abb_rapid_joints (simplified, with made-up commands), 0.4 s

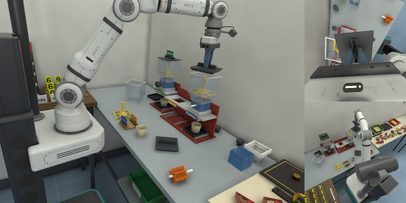R joints 24 28 65 0 88 48, 597 -242 407, -1 0 -100, -95 -30 1, 16. Torso joints 454. Base. Camera -147 -845 585, 56 74 -38, 82 -57 7
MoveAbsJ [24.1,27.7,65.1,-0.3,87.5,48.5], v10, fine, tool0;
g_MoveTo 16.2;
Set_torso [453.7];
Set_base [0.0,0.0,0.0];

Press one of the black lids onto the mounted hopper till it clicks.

MoveAbsJ [18.0,34.7,55.2,0.3,90.2,74.5], v200, fine, tool0;
g_MoveTo 0.0;
Set_base [-0.1,0.0,0.0];
